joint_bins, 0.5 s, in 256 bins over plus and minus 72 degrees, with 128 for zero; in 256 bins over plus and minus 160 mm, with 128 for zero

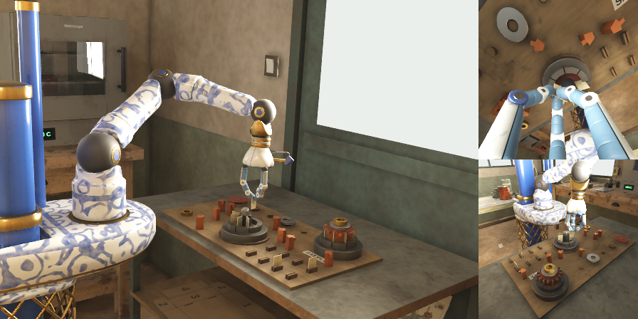R joints -34 61 -81 100 57 78 100, 490 -131 124, -8 -3 -100, -93 -35 9, 3, tips 0 -16 147, 6 1 145, -6 1 145. Torso joints 531. Base. Camera -486 -1284 583, 60 76 -23, 79 -61 5

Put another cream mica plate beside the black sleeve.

128 131 132 130 131 124 128 19 128 128 128 128 128 128 128 128 128 128 128 128 128
